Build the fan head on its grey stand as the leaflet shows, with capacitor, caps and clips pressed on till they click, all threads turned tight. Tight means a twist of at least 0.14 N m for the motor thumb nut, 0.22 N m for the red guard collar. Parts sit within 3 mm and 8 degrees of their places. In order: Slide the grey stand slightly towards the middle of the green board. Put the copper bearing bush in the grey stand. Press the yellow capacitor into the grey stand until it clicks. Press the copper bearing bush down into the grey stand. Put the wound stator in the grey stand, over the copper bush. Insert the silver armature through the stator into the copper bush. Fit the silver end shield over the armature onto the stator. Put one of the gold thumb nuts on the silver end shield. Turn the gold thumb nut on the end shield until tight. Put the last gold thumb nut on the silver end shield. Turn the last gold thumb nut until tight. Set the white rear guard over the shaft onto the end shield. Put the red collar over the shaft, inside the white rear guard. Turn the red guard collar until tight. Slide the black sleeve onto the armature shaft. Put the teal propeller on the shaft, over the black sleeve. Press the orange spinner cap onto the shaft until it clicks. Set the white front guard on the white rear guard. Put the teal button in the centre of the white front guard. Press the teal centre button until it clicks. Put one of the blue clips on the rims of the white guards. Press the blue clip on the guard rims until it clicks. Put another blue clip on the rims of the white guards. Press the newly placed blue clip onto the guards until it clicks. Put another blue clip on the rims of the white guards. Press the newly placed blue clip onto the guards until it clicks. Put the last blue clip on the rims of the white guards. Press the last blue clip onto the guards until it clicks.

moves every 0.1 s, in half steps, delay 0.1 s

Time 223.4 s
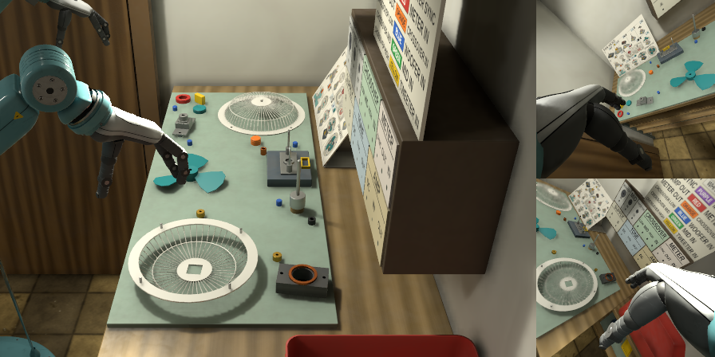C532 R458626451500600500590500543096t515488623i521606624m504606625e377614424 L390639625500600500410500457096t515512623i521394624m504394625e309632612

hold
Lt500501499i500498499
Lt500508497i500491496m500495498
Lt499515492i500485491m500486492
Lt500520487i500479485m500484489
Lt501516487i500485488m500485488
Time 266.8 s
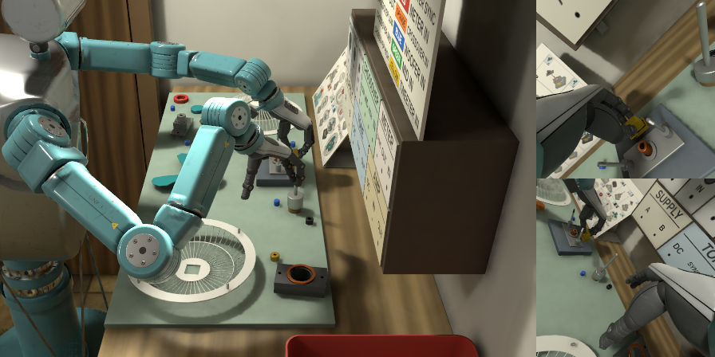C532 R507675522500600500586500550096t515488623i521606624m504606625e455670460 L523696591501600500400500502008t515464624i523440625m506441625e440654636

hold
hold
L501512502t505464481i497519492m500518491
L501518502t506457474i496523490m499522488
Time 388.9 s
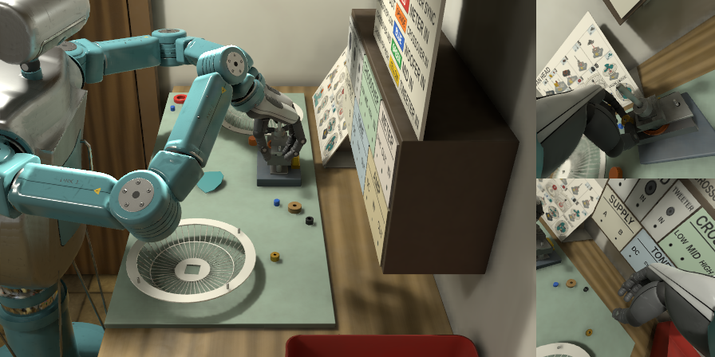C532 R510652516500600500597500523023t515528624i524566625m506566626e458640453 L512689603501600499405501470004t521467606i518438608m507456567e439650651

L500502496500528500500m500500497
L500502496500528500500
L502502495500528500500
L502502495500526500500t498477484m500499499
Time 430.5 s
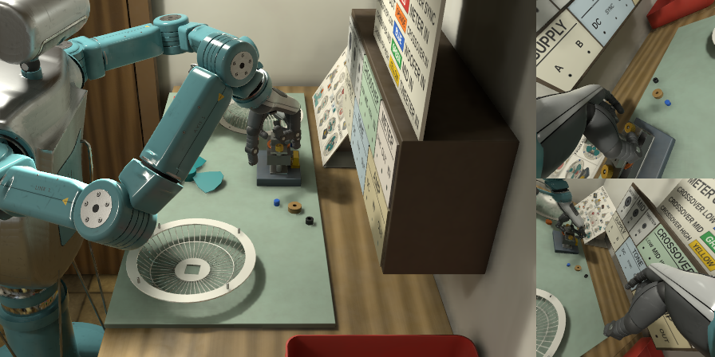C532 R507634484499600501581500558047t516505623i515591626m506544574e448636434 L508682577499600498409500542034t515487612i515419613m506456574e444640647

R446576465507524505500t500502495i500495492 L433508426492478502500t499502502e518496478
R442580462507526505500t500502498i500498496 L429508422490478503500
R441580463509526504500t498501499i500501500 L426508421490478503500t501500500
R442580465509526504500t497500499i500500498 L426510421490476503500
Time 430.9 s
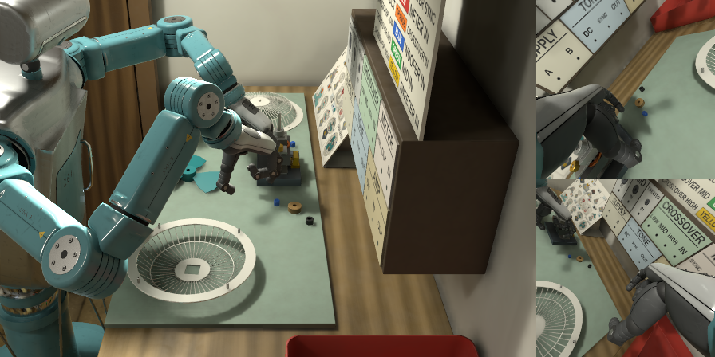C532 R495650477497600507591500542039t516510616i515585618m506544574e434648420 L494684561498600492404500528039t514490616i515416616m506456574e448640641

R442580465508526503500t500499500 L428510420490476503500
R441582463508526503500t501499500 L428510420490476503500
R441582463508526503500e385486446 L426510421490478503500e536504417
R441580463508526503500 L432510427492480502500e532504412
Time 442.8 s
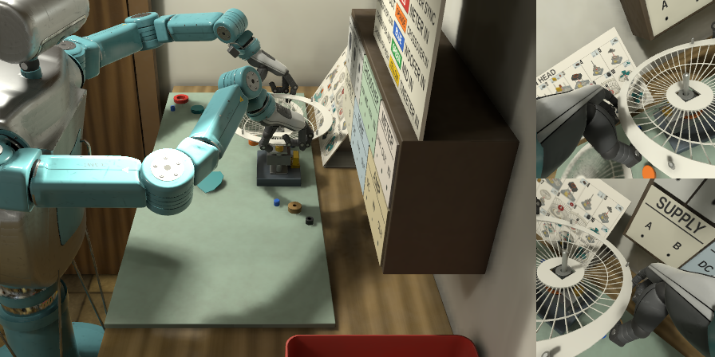C532 R516675560498598520599500510039t515509615i515584616m506544574e461648484 L510676622502598478401500489039t515491615i515416616m506456574e422644665

R500498500
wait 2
Rt501500501i500500501
Li500500501
hold
R500506500t501501500 L502506499502502499500
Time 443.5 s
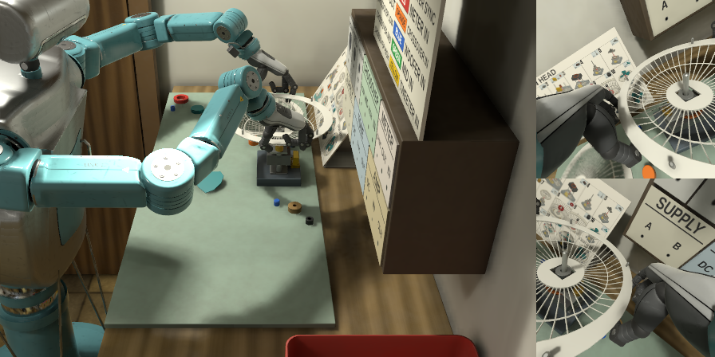C532 R516675560498598520599500510040t515509616i515584617m506544574e461648484 L510676622502598478401500489040t515491615i515416617m506456574e422644665

R498514501500502500500 L504512500
R498516501 L503516501500502500500
R500512500 L500514500
R500510500 L499512498i501501499
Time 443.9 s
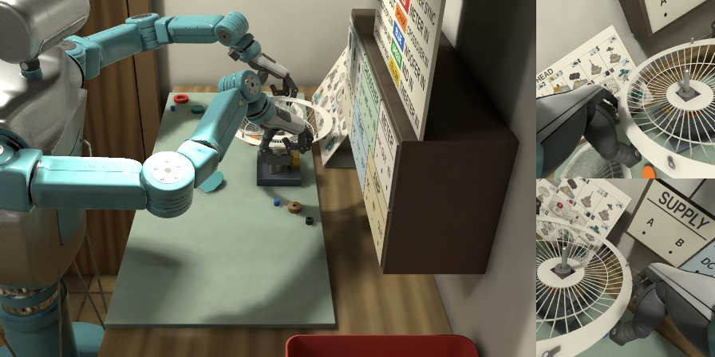C532 R516678560499598520600499510039t515510616i515584617m506544574e461650484 L510678622502598478401500490040t515491615i515416617m506456574e422645665

R500510500e501498497 L499510498
Ri500500499
Rt500500499 Li501500500
hold
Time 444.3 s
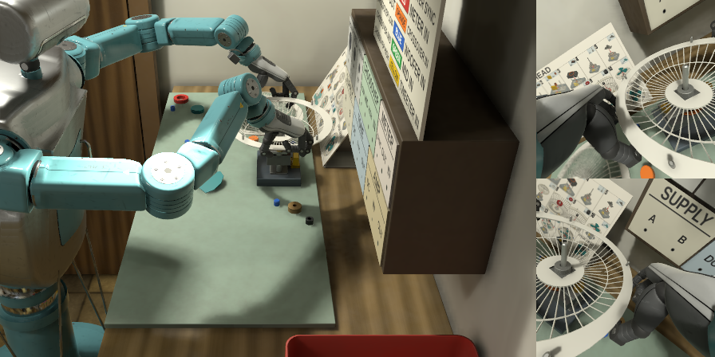C532 R516679560499598520600499510039t515510615i515584616m506544574e461650483 L510680622502598478401500490039t515491615i516416616m506456574e421646665

hold
R500490500 L500488500
R500478500 L500478500
R500482500i500500501 L499482498
Rt501500501 Li499500500
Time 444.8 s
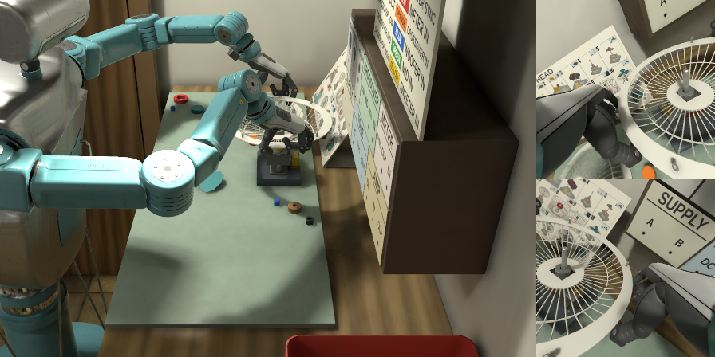C532 R516676560499598520600499510039t515510615i515584616m506544574e461648484 L510677622502598479401500490039t515491615i516416616m506456574e422645665

R500498500
hold
Rt502500500
Lt501500500
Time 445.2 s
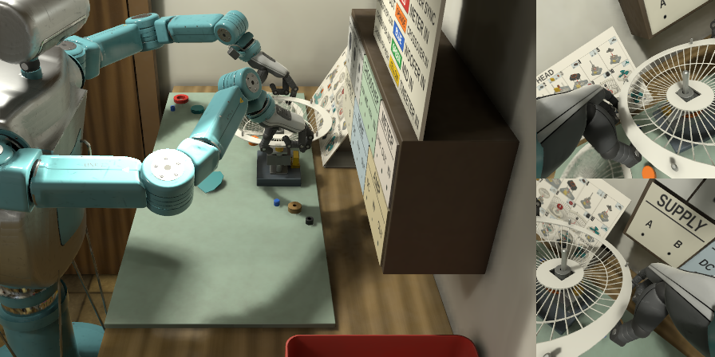C532 R516676560499598520600499510039t515509616i515584617m506544574e461648484 L510677622502598479401500490040t515491615i515416616m506456574e422645665

Li501500501
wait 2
R499502503 L504502503500502500500
R500506504500502500500 L506504504
R500508504 L505508502500502500500
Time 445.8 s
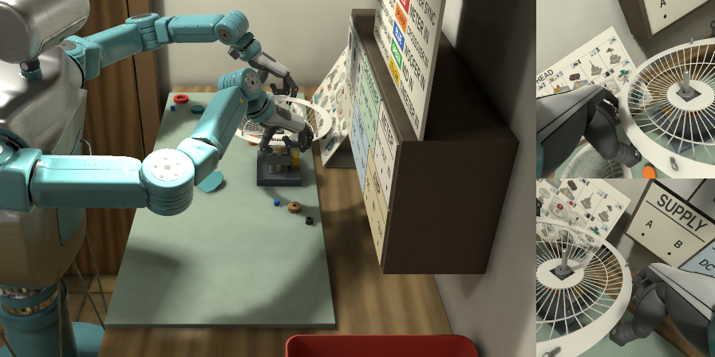C532 R516677561499598520600499509040t515509616i515584617m506544574e461648484 L511677622502598478400500490040t515491615i515415617m506456574e422645665

R501510502 L503510501
R500510500 L500510500i500500499
R500510500 L499508498
Ri501500499 L499506498i500501499
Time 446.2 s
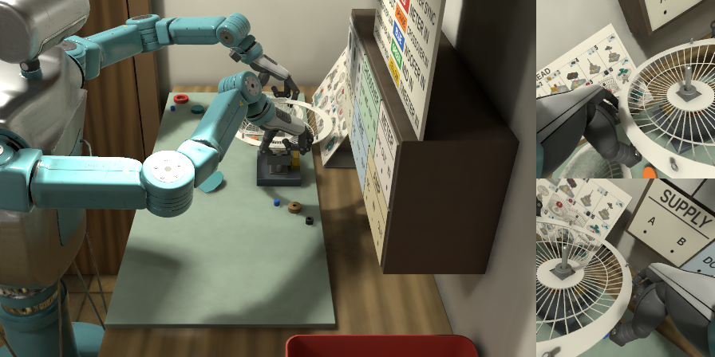C532 R516679561499598520600499509040t515509616i515584617m506544574e461650484 L511679622502598478400500491040t515491615i515415616m506456574e422646665

R500504500
hold
L500500500
R499500498 L499500503i501500501
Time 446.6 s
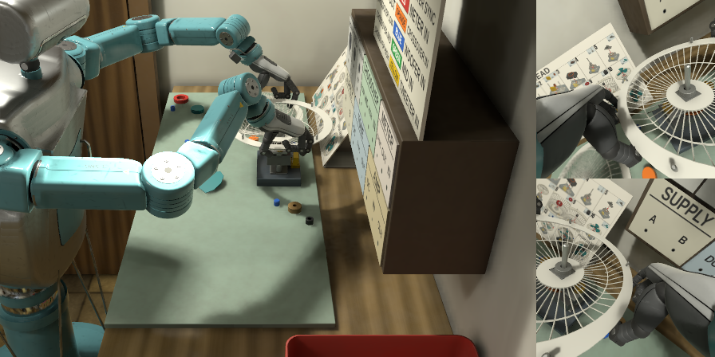C532 R516679561499598520600499509040t516509616i516584616m506544574e461650484 L511680622502598478400500491040t515491615i515416616m506456574e422646665

R500500491t501500499 L498500510
R502496481 L498496519
R503480474t499500500 L499480525
R503464474i499500501 L499464525i499500500
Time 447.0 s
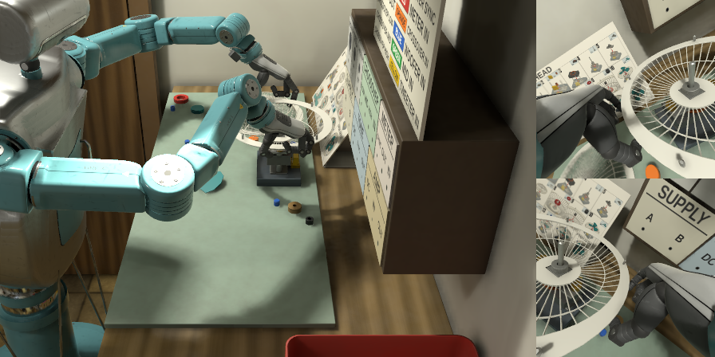C532 R516678557499598520600499509039t516509615i516584616m506544574e461650481 L511678626502598478400500491040t515491615i516416617m506456574e421645665

R503464483 L499464516
R502474495 L499474507
R502486499 L501486502
hold
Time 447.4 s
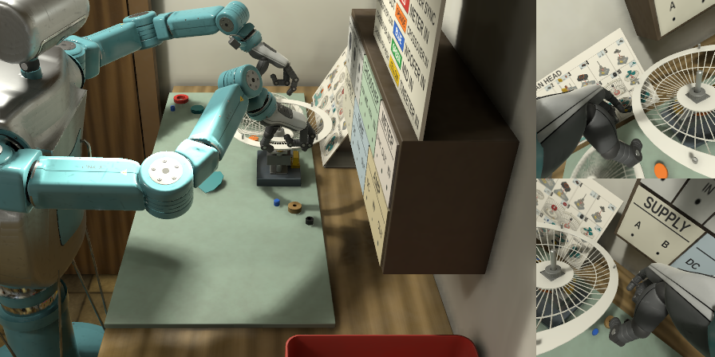C532 R517672555499598520600499509040t515509615i515585617m506544574e462647480 L510672628502598478400500491040t516491615i515416617m506456574e421644665

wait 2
Li500499501m500500501
Lt500505504i502494505m499499512
Lt502512508i504486508m498489533
Lt500518507i505483506m499459546
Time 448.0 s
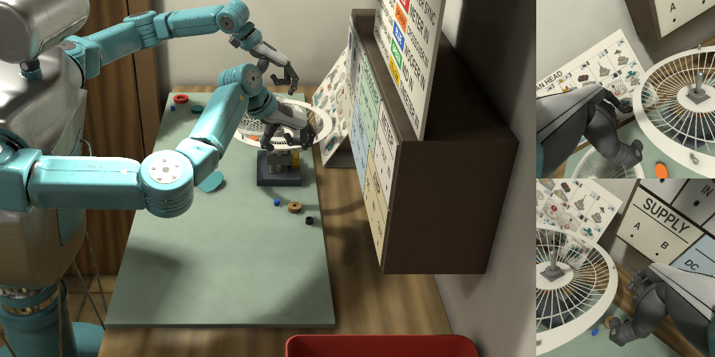C532 R517672555499598520600499509040t515509615i515584617m506544574e462647480 L511672628502598478400500491050t516497620i517407622m505455590e421644665

Lt499514503i506487501m501445535
Lt499509500i505494500m502457517
Lm502473502
hold
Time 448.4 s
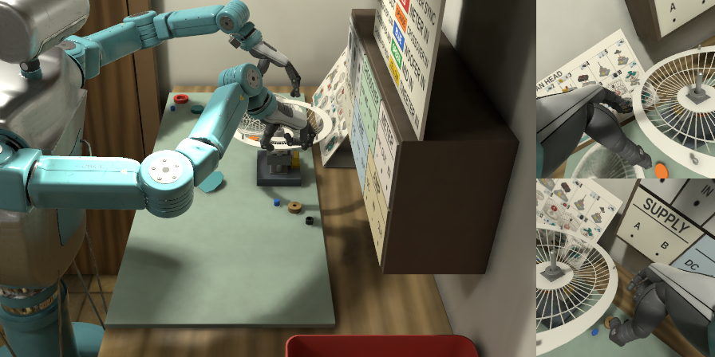C532 R517672555499598520600499509040t515509615i515584617m506544574e462647480 L511672628502598478400500491096t516512623i523394624m506399626e421644665

Lm500494499
R496496497498502501500 L495502503t500495501i501510501m500507500
R490488494 L489504510502498499500t500489501i500516501m500512500
R479474486493500499500 L475506522502494499500t499485501i500514501m500512500
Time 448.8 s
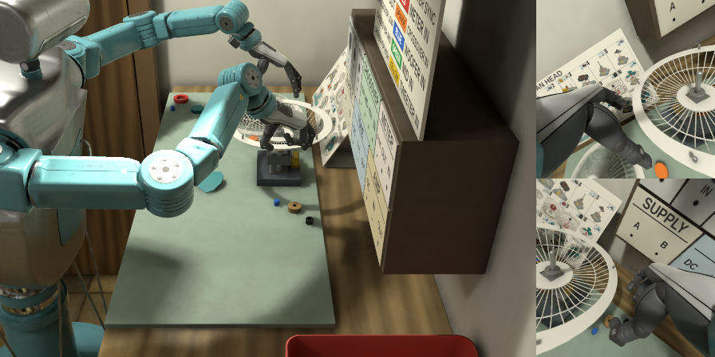C532 R516671555499598520600500508040t515509615i515584617m506544574e462646480 L510673629502598479400500491089t516506624i524404625m507401625e420644666

R467460474488500499500 L458510537503488501500t499487500i500512500m500512500
R451446466487500500500e502460477 L441514552505486502500t500488500i500506500m500512500
R442436460484500499500e500448473 L431518562505484502500t500495500i500505500m500505500
R442434457481500498500e495434473 L424520568505482502500t500495500i500503500m500505500
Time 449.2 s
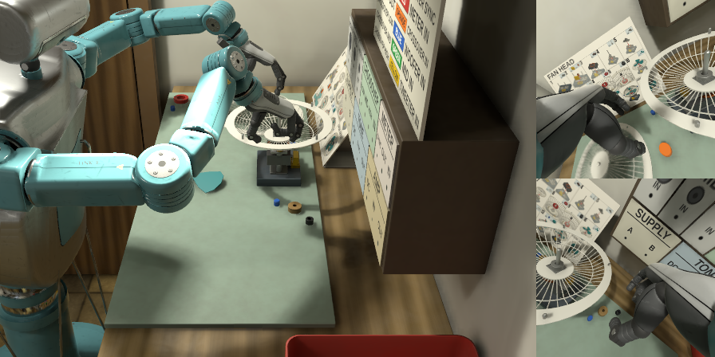C532 R507660548500599510600499508040t515509615i515584617m506544574e462639475 L498675639504598482402500481062t515492624i524415625m507415625e406643671

R447440462484500499500e490422471 L421520569506480504500t500489500i500506500m500505500
R458454470487500502500e488430477 L421520569506480504500t500499500i500501500m500502500
R474470480490500503500e490454485 L423522569506482504500t500493499i500504500m500504499
R487484491e494472496 L424520568508482503500t500503500i500499500m500499500
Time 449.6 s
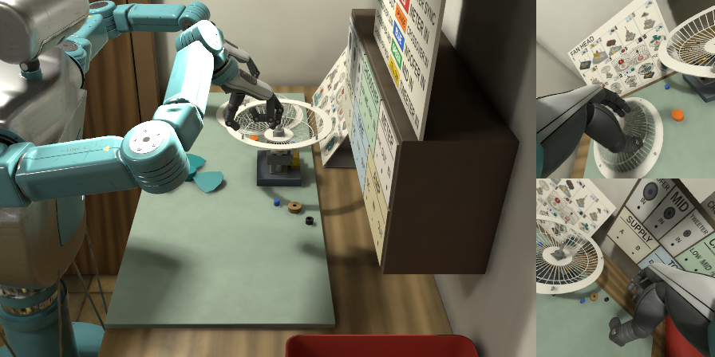C532 R498650541500600501600500508040t515509615i515584617m506544574e460625470 L481680654505599487406500467052t515486624i524419625m506419625e386639674

R495492496 L424520570506482504500m500499500e414484494
R499498498500500500500 L423520569506480504500e419488490
L424520568506480504500i500499500
L424520570506482504500
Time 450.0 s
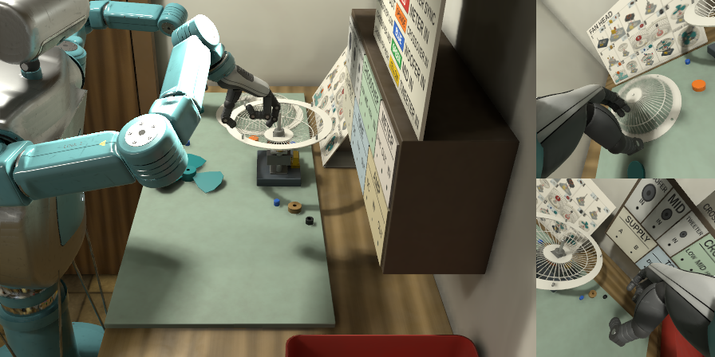C532 R497649540500600500600500508040t515509615i515584617m506544574e459624470 L465684669504600493411500454055t515488624i524418625m507418625e369636672

L424522570505482504500
L423522569505480504500
L424520568506480504500
L429518563506482504500e452494477
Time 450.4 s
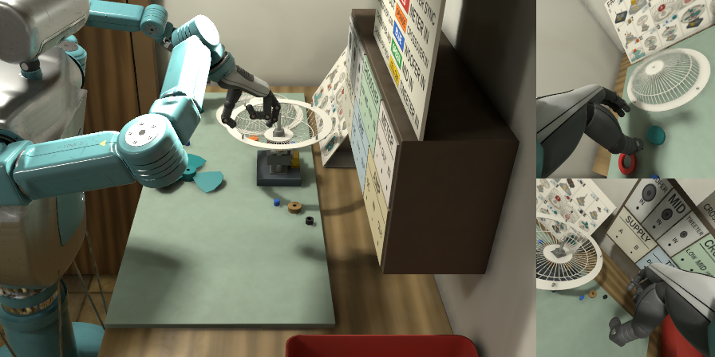C532 R497649540500600500600500508040t515509615i515584617m506544574e459624470 L449689684502600497419500442055t515488625i524418625m507418625e355632667

L437518557505486504500
L455518543504490503500
L476520523504494503500
L493518508501496502500
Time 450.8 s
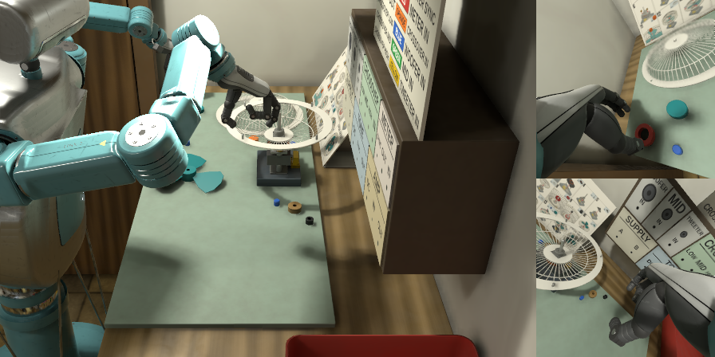C532 R497649540500600500600500508040t515509615i515584617m506544574e459624470 L439693693500600500424500435055t515488625i524418625m507418625e349632664

hold
L500502500
hold
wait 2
L499506498
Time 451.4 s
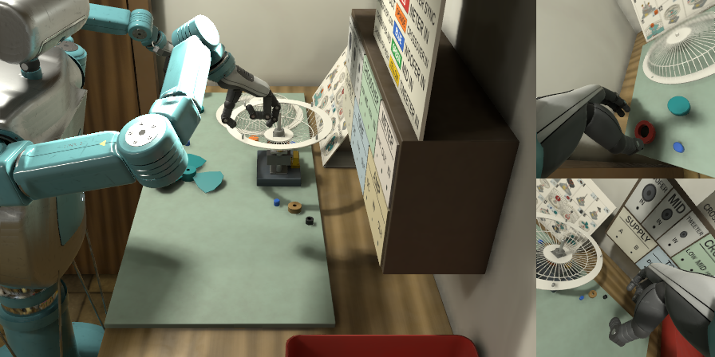C532 R497649540500600500600500508040t515509615i515584617m506544574e459624470 L438694694500600500424500435055t515488625i524418625m507418625e349632664

L499514498
L500526500
L500538500
L499544498
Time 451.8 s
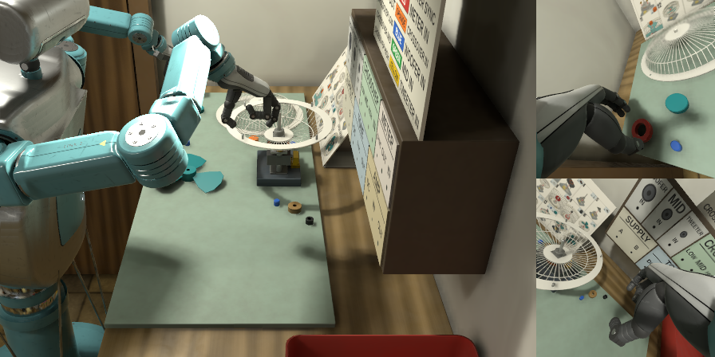C532 R497649540500600500600500508040t515509615i515584617m506544574e459624470 L438699693500600500424500435055t515488625i524418625m507418625e350632665

L499542498
L500530500
L500520500
hold
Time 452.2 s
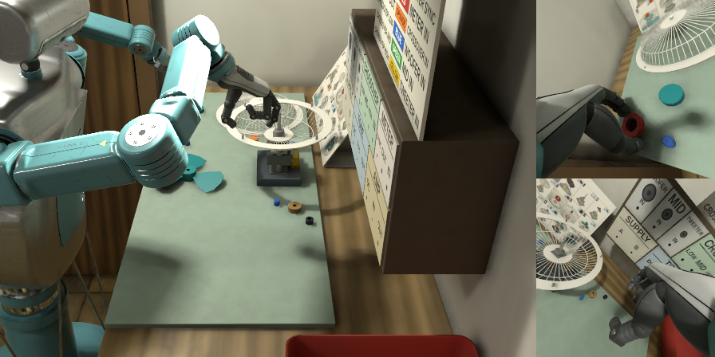C532 R497649540500600500600500508040t515509615i515584617m506544574e459624470 L438706693500600500424500435055t515488625i524418625m507418625e352633666

L500502500500502500500
hold
L500500500t500495500i500505500m500505500
Le497508499
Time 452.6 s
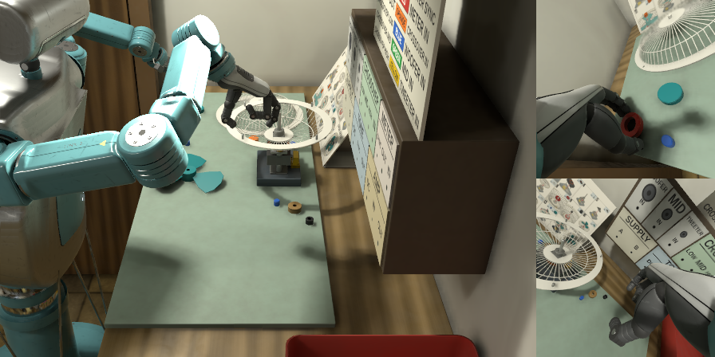C532 R497649540500600500600500508040t515509615i515584617m506544574e459624470 L438706693500600500424500435053t515487625i524419625m507419625e352633666

Lt500495500i500505500m500505500
L500500500t500496500i500505500m500505500
Lt500496500i500505500m500505500
Lt500496500i500505500m500505500
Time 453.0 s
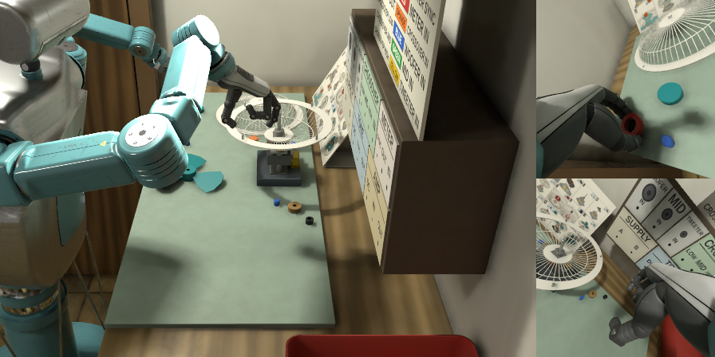C532 R497649540500600500600500508040t515509615i515584617m506544574e459624470 L438706693500600500424500435042t515482625i524426625m506425625e351634666

Lt500498500i500501500m500501500
Lt500493498i500502499m500502499
Lt501488498i499504499m500504499
Lt501487497i499506499m500506498
Lt501487498i499507499m500507498
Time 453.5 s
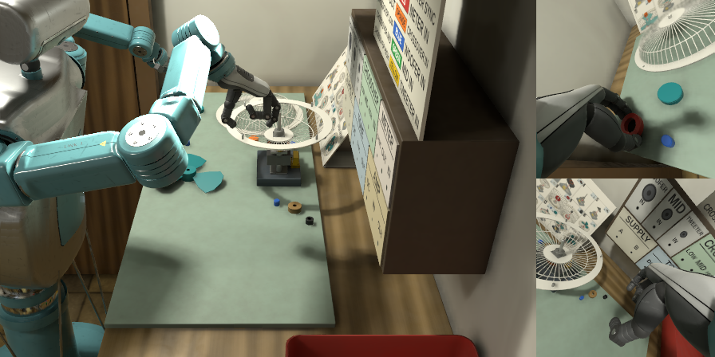C532 R497649540500600500600500508040t515509615i515584617m506544574e459624470 L438706693500600500424500435040t515481624i524426625m506426625e351634666

hold
hold
hold
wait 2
L500490500
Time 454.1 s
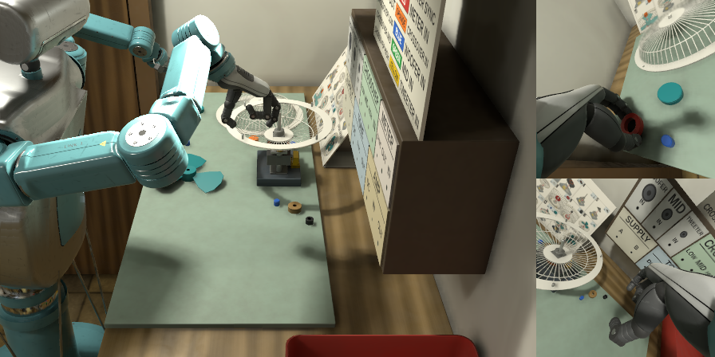C532 R497649540500600500600500508040t515509615i515584617m506544574e459624470 L438706693500600500424500435039t515481624i524427625m507426625e351634666

L500476500
L500454500
L500434500
L500414500
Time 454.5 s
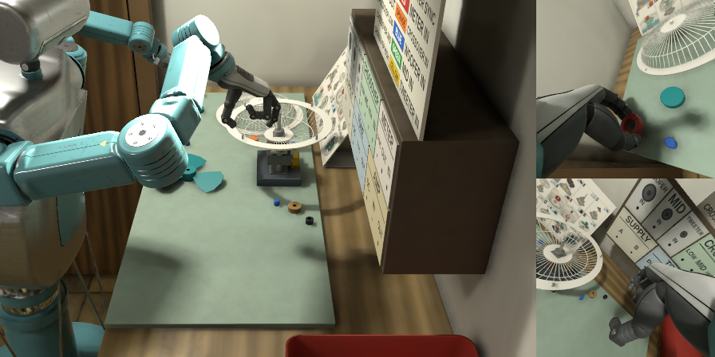C532 R497649540500600500600500508040t515509615i515584617m506544574e459624470 L438699693500600500424500435039t515480624i523428625m507426625e350632664

L502402495t500491499i500504500m500505499e489488492
L513402482500504500500e499494498
L527410464500508500500t500490498i500505499e510498506
R500500500 L543434442500514500500t500488498m500506499
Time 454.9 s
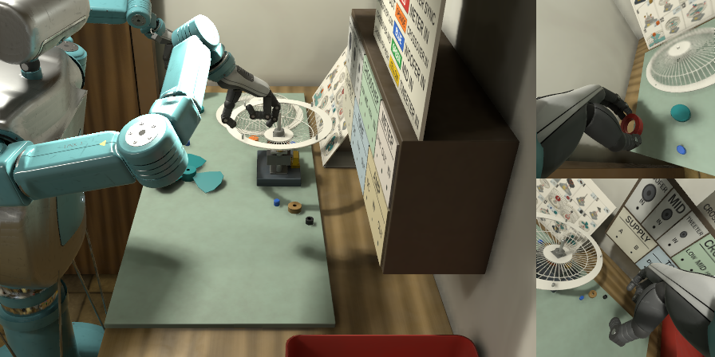C532 R497649540500600500600500508040t515509615i515584617m506544574e459624470 L440679691500600500423500437039t515481624i524428626m507426625e349630664

L553456428500518500500t501490499
L560474420500520500500t501491499i499504500m500505499
L562484419500520500500i499504499
L563488416498520501500
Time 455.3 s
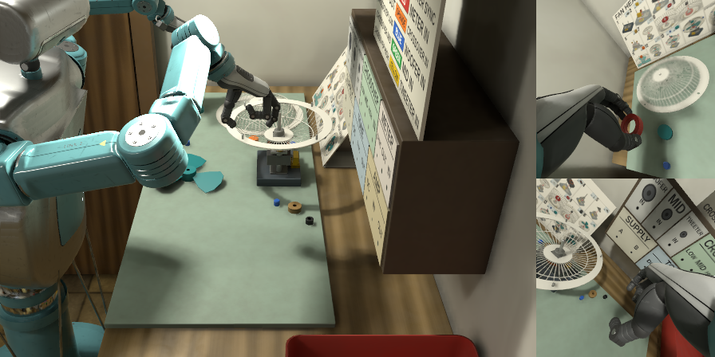C532 R497649540500600500600500508040t515509615i515584617m506544574e459624470 L451670675500600501415500447039t515481625i524428626m507426625e359630669

L562488415498522501500t501489498m499506498
L562488415499522498500t500491499m499505499
L563488416499520498500
L563488416500520500500
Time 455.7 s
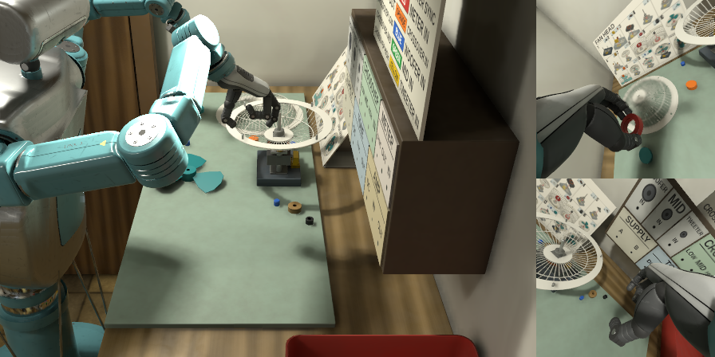C532 R497649540500600500600500508040t515509615i515584617m506544574e459624470 L465668657500600500408500461039t515481625i524428625m506426625e377634673

L563488416500522500500i500503500
L563488416500522500500
L561486417499520498500
L562486415499520498500e609522476
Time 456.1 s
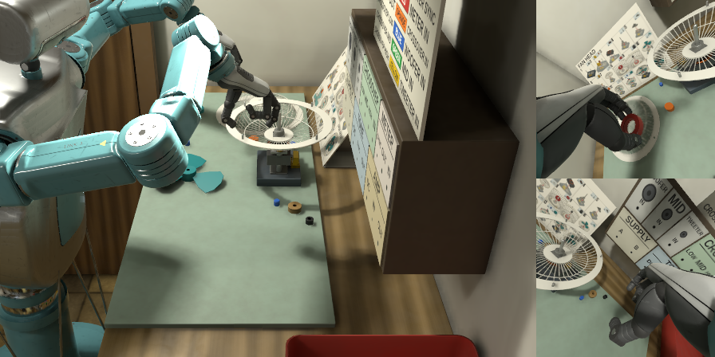C532 R497649540500600500600500508040t515509615i515584617m506544574e459624470 L478665639500600500403500476039t515481625i524427625m506426626e400642673

L562486415500520500500
L562488415500520500500
L560490416500522500500
L561488417499522498500
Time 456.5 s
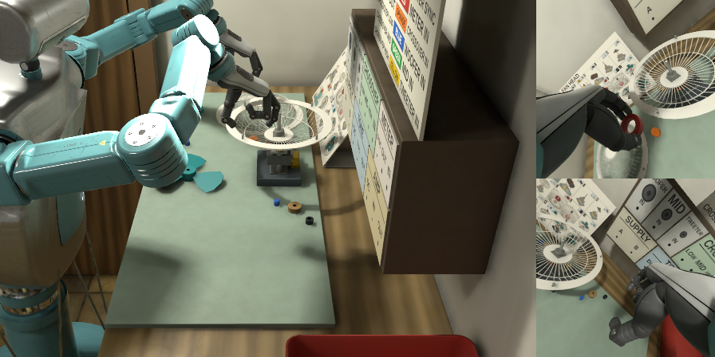C532 R497649540500600500600500508040t515509615i515584617m506544574e459624470 L491662621500600500400500491039t515481625i524427625m506426626e422645664

L563486416499520498500
L563488416500520500500
L561488417500520500500t500489498i499505499m501506498e568490440
L552490426501518497500t500488498
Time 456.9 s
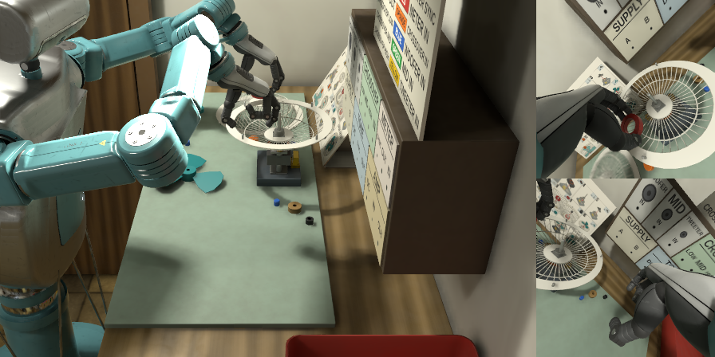C532 R497649540500600500600500508040t515509615i515584617m506544574e459624470 L504660603499600500400499506039t515481625i524428625m506426626e439644652

L543492440501516497500
L527504461499510498500t501487497i499506499m500507498
L513514482t501491498i499504499m499505498
L504512495
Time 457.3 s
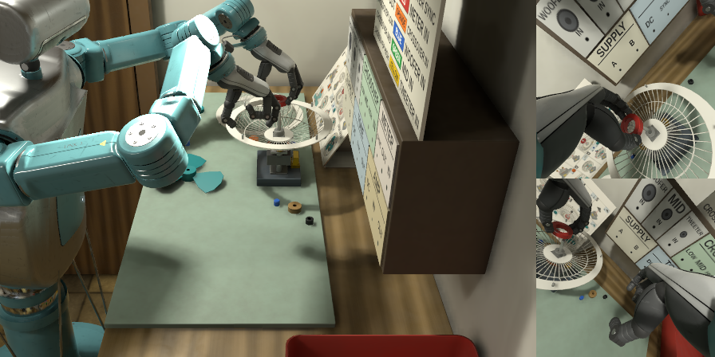C532 R497649540500600500600500508040t515509615i515584617m506544574e459624470 L512659592500600500401500516038t515481624i524428625m507426625e445644645

Lm500505499
hold
hold
hold
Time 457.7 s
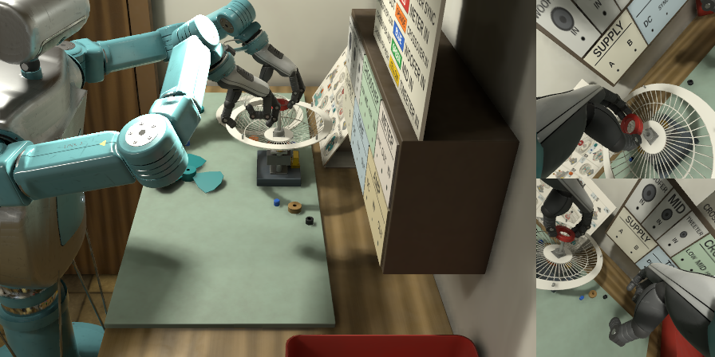C532 R497649540500600500600500508040t515509615i515584617m506544574e459624470 L513660591500600500401500516039t515481624i523428625m507426625e445645645

L500504500
L499510498
L498516496
L499520498
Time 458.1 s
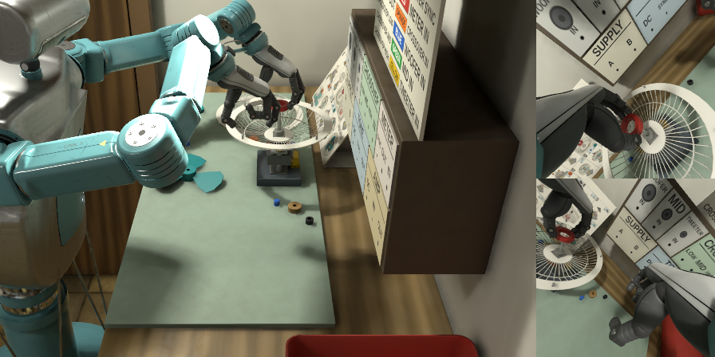C532 R497649540500600500600500508040t515509615i515584617m506544574e459624470 L513662591500600500401500516039t515481624i523428625m507426625e445646645

L500530500
L499546503
L500550500
L500546500
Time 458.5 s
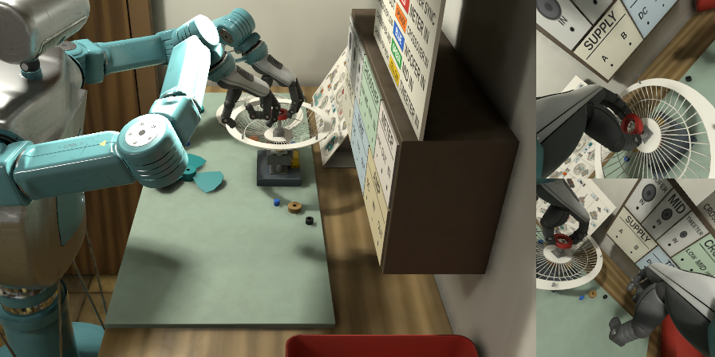C532 R497649540500600500600500508040t515509615i515584617m506544574e459624470 L512669591500600500401500516039t515481624i523428625m507426625e444650646

L500534500
L500522500
L500516500
L500514500
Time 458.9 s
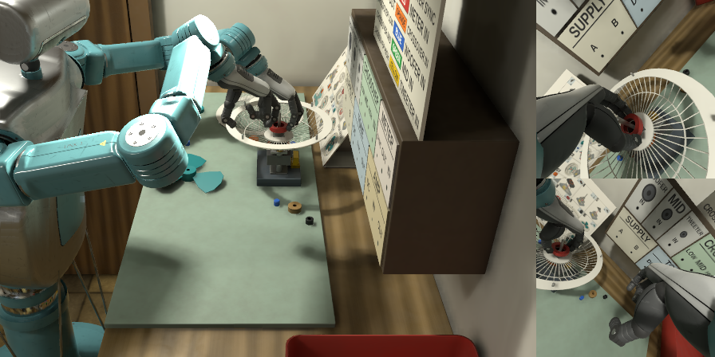C532 R497649540500600500600500508040t515509615i515584617m506544574e459624470 L513676591501600500401501516039t515481624i523428625m507427625e443653647

L498512501
L499510503t500489498i500505499
Lt500490499i500504500
hold
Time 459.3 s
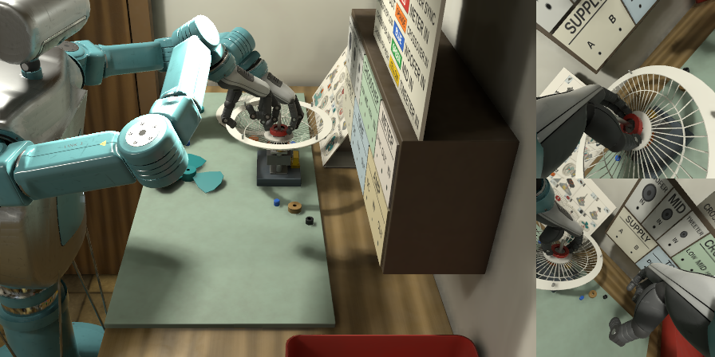C532 R497649540500600500600500508040t515509615i515584617m506544574e459624470 L513678591501600500401501516039t515480624i524428625m507426625e442653647

hold
Lt500495499i500502499m500503499
Lt500500499i500500499m500501500
Lt500501500i500499500m500499500
Lt500502500i500499500m500499500
Lt500502500i500498500m500498500
Lt500503500i500497500m500497500
Lt500503500i500497500m500496500
Li500497500m500498500
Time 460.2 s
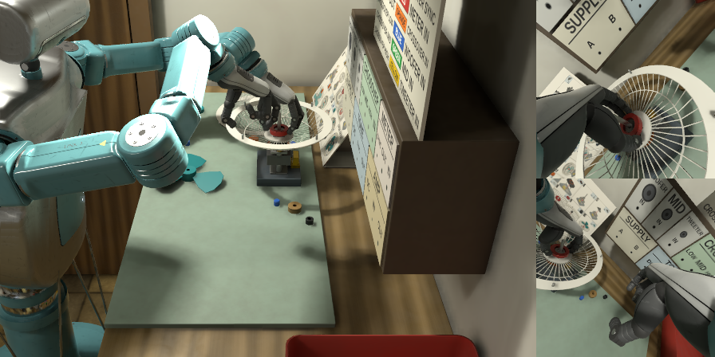C532 R497649540500600500600500508040t515509615i515584617m506544574e459624470 L512678591500600500401500516046t515484624i524424625m507422626e442653647

hold
hold
L502500513
L505502536501500502500
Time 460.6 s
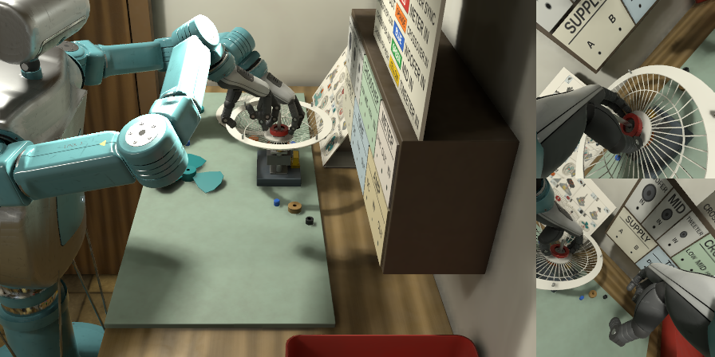C532 R497649540500600500600500508040t515509615i515584617m506544574e459624470 L512678592500600500401500516049t515485624i524421625m507420626e442653647

L496502545
L475500535
L472498503
L490500463
